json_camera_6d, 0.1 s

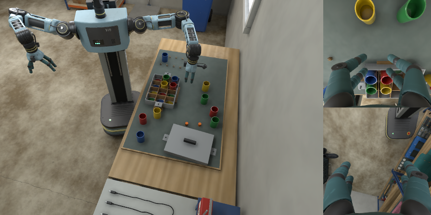R -712 -236 1308, -1 60 80, 99 -10 8, 112, tips 19 -66 131, 19 66 131, -19 66 131, -19 -66 131. L 182 -193 1416, -2 61 79, -23 77 -59, 43, tips 18 30 131, 19 -30 131, -19 -30 131, -19 29 131. Base. Camera 1135, 1 -61 -80
{"right": {"position": [-0.712, -0.236, 1.308], "rotation": [-0.130, -0.791, 0.598, 0.992, -0.100, 0.083], "gripper": 0.112, "thumb": [0.019, -0.066, 0.131], "index": [0.019, 0.066, 0.131], "middle": [-0.019, 0.066, 0.131], "ring": [-0.019, -0.066, 0.131]}, "left": {"position": [0.182, -0.193, 1.416], "rotation": [0.973, 0.195, -0.126, -0.231, 0.771, -0.594], "gripper": 0.043, "thumb": [0.018, 0.030, 0.131], "index": [0.019, -0.030, 0.131], "middle": [-0.019, -0.030, 0.131], "ring": [-0.019, 0.029, 0.131]}, "base": [0.000, 0.000, 0.000]}

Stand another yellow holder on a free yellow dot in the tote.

{"right": {"position": [-0.712, -0.236, 1.308], "rotation": [-0.130, -0.790, 0.599, 0.992, -0.100, 0.083], "gripper": 0.112, "thumb": [0.019, -0.066, 0.131], "index": [0.019, 0.066, 0.131], "middle": [-0.019, 0.066, 0.131], "ring": [-0.019, -0.066, 0.131]}, "left": {"position": [0.246, -0.191, 1.420], "rotation": [0.973, 0.189, -0.134, -0.232, 0.773, -0.591], "gripper": 0.044, "thumb": [0.018, 0.030, 0.131], "index": [0.019, -0.030, 0.131], "middle": [-0.019, -0.030, 0.131], "ring": [-0.019, 0.030, 0.131]}, "base": [0.000, 0.000, 0.000]}
